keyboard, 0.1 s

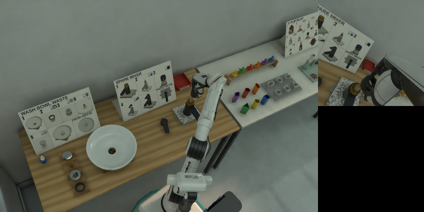R 397 1519 1205, 1 100 0, -31 0 95, 30, tips 21 31 176, 20 102 178, 9 64 89, -15 61 80, -31 59 73. Base. Camera 1752, 9 81 58, 99 -11 0

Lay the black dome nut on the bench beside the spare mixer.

> d15 f6 w14 q1 x15
